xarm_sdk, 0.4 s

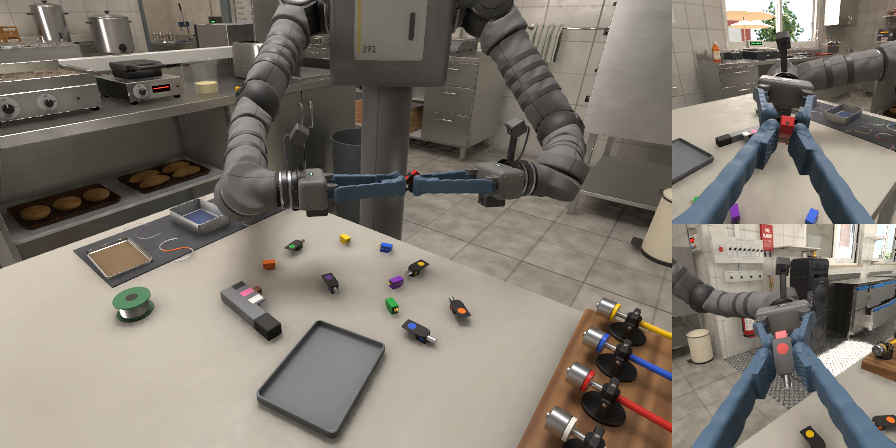R 610 36 157, -26 97 0, 96 25 14, 18. L 600 76 155, 26 -97 0, -95 -26 -17, 10. Camera 1241 33 415, -87 -13 -47, -15 99 -1
right.set_servo_cartesian([610.1, 35.6, 156.5, 90.1, -81.7, -165.3])
right.set_gripper_position(125)
left.set_servo_cartesian([600.4, 75.6, 154.9, -90.3, -80.0, -164.7])
left.set_gripper_position(70)

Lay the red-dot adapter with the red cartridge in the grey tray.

right.set_servo_cartesian([605.0, 50.1, 166.8, 89.8, -81.7, -165.1])
right.set_gripper_position(3)
left.set_servo_cartesian([600.4, 75.3, 155.0, -90.3, -80.0, -164.7])
left.set_gripper_position(0)
